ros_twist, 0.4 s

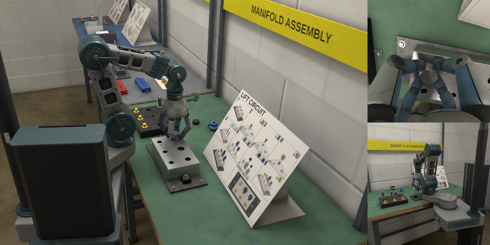R 248 -307 987, 0 0 -100, -95 30 0, 24, tips 0 -21 157, 23 0 158, 0 22 157, -24 0 157. Base. Camera -922 -248 1701, 87 -7 -49, -7 -100 1

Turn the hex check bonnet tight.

twist: {linear: {x: 0.001, y: 0.002, z: 0.000}, angular: {x: -0.01, y: 0.00, z: -1.88}}
gripper: {position: 0.026}
thumb: {thumb_x: 0.000, thumb_y: -0.046, thumb_z: 0.021}
index: {index_x: 0.071, index_y: 0.000, index_z: 0.033}
middle: {middle_x: 0.000, middle_y: 0.063, middle_z: 0.033}
ring: {ring_x: -0.066, ring_y: 0.000, ring_z: 0.032}
cmd_vel: {linear: {x: 0.000, y: 0.000}, angular: {z: 0.000}}
